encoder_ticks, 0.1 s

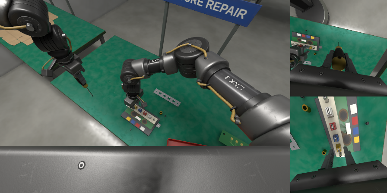R joints 78 -12 -114 75 -66 -6 124, 442 60 864, 0 0 -100, -81 59 0, 32. L joints 112 42 -120 117 -70 9 125, 471 301 1074, 0 0 -100, 60 80 0, 32. Torso joints 849. Base. Head 0 60. Camera 116 1 1528, 50 0 -87, 0 -100 0
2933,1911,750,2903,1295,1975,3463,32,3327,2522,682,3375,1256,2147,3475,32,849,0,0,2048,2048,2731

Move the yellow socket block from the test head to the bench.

2906,1904,734,2868,1314,1967,3439,32,3328,2522,683,3376,1256,2147,3476,0,849,0,0,2048,2048,2731
